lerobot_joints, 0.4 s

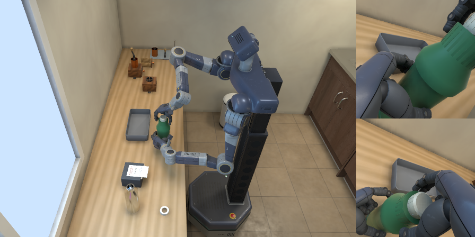R joints 4 100 -106 99 65 -92 121, 454 -1 223, 0 0 -100, 91 -42 0, 70, tips 15 4 124, 23 89 125, 6 89 125, -10 40 66, -22 39 59. L joints 54 15 -64 78 89 -60 -9, 455 6 108, -28 -90 -34, -95 30 0, 71, tips 15 -6 124, 23 -92 125, 5 -91 125, -10 -43 56, -22 -42 50. Torso joints 683. Base. Camera 416 1204 1346, -3 -74 -67, -100 1 3
{"right_j1.pos": 4.5, "right_j2.pos": 100.1, "right_j3.pos": -105.7, "right_j4.pos": 99.2, "right_j5.pos": 65.2, "right_j6.pos": -91.8, "right_j7.pos": 121.4, "right_grip.pos": 73, "right_thumb_x.pos": 15.2, "right_thumb_y.pos": 4.4, "right_thumb_z.pos": 124.1, "right_index_x.pos": 23.5, "right_index_y.pos": 89.1, "right_index_z.pos": 125.5, "right_middle_x.pos": 6.2, "right_middle_y.pos": 89.2, "right_middle_z.pos": 125.4, "right_ring_x.pos": -9.6, "right_ring_y.pos": 40.2, "right_ring_z.pos": 65.6, "right_little_x.pos": -21.7, "right_little_y.pos": 39.5, "right_little_z.pos": 59.3, "left_j1.pos": 53.8, "left_j2.pos": 15.4, "left_j3.pos": -64.1, "left_j4.pos": 78.1, "left_j5.pos": 88.6, "left_j6.pos": -60.3, "left_j7.pos": -9.2, "left_grip.pos": 74, "left_thumb_x.pos": 15.0, "left_thumb_y.pos": -5.8, "left_thumb_z.pos": 124.1, "left_index_x.pos": 23.4, "left_index_y.pos": -91.7, "left_index_z.pos": 125.3, "left_middle_x.pos": 5.1, "left_middle_y.pos": -91.5, "left_middle_z.pos": 125.4, "left_ring_x.pos": -9.8, "left_ring_y.pos": -42.8, "left_ring_z.pos": 55.6, "left_little_x.pos": -21.7, "left_little_y.pos": -42.0, "left_little_z.pos": 50.5, "t1.pos": 683.0, "forward.pos": 0.0, "left.pos": 0.0, "turn_left.pos": 0.0}

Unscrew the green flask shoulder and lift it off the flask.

{"right_j1.pos": 4.6, "right_j2.pos": 100.1, "right_j3.pos": -105.6, "right_j4.pos": 99.5, "right_j5.pos": 65.1, "right_j6.pos": -91.6, "right_j7.pos": 121.1, "right_grip.pos": 62, "right_thumb_x.pos": 15.2, "right_thumb_y.pos": 10.4, "right_thumb_z.pos": 124.1, "right_index_x.pos": 23.5, "right_index_y.pos": 84.1, "right_index_z.pos": 125.5, "right_middle_x.pos": 6.2, "right_middle_y.pos": 84.2, "right_middle_z.pos": 125.4, "right_ring_x.pos": -9.6, "right_ring_y.pos": 40.2, "right_ring_z.pos": 65.7, "right_little_x.pos": -21.5, "right_little_y.pos": 39.5, "right_little_z.pos": 59.3, "left_j1.pos": 53.8, "left_j2.pos": 15.5, "left_j3.pos": -64.1, "left_j4.pos": 78.2, "left_j5.pos": 88.5, "left_j6.pos": -60.4, "left_j7.pos": -9.0, "left_grip.pos": 59, "left_thumb_x.pos": 19.7, "left_thumb_y.pos": -48.7, "left_thumb_z.pos": 114.3, "left_index_x.pos": 22.3, "left_index_y.pos": -68.7, "left_index_z.pos": 124.3, "left_middle_x.pos": 4.4, "left_middle_y.pos": -70.7, "left_middle_z.pos": 122.3, "left_ring_x.pos": -9.9, "left_ring_y.pos": -43.0, "left_ring_z.pos": 55.3, "left_little_x.pos": -21.0, "left_little_y.pos": -41.3, "left_little_z.pos": 51.2, "t1.pos": 683.1, "forward.pos": -0.1, "left.pos": 0.0, "turn_left.pos": 0.0}
